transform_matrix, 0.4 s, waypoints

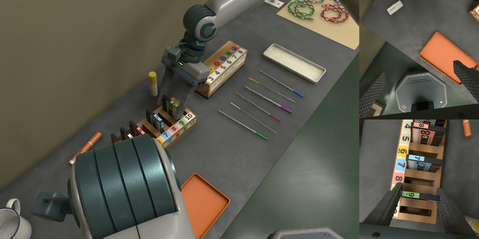R 567 -490 91, 32 27 -91, 65 -76 0, 63. L 616 -69 282, 0 0 -100, 0 -100 0, 128. Camera 584 18 754, -5 -57 -82, -100 7 1
right matrix: 0.694 0.646 0.317 0.567 0.588 -0.763 0.268 -0.490 0.416 0.000 -0.910 0.091; gripper: 0.063
left matrix: 1.000 0.000 -0.002 0.616 0.000 -1.000 0.003 -0.069 -0.002 -0.003 -1.000 0.282; gripper: 0.128

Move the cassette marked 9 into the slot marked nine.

right matrix: 0.694 0.646 0.319 0.566 0.588 -0.763 0.267 -0.490 0.416 0.002 -0.909 0.082; gripper: 0.052
left matrix: 1.000 0.000 -0.001 0.616 0.000 -1.000 0.001 -0.069 -0.001 -0.001 -1.000 0.282
